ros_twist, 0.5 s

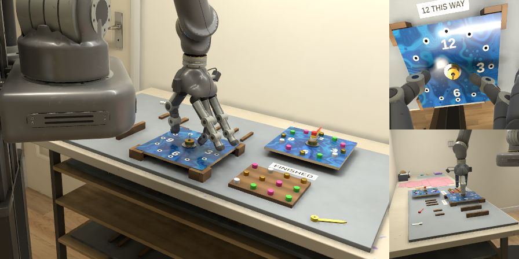R 353 258 77, 0 0 -100, 51 -86 0, 73, tips 0 -57 176, 30 119 162, 0 39 178, -30 124 157. Base. Camera 70 -727 487, 27 89 -36, 96 -26 6

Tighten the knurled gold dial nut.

twist: {linear: {x: 0.002, y: 0.002, z: -0.001}, angular: {x: 0.00, y: 0.00, z: 1.60}}
gripper: {position: 0.040}
thumb: {thumb_x: 0.000, thumb_y: 0.032, thumb_z: 0.000}
index: {index_x: 0.000, index_y: 0.000, index_z: 0.000}
middle: {middle_x: 0.000, middle_y: -0.017, middle_z: 0.000}
ring: {ring_x: 0.000, ring_y: 0.000, ring_z: 0.000}
cmd_vel: {linear: {x: 0.000, y: 0.000}, angular: {z: 0.000}}
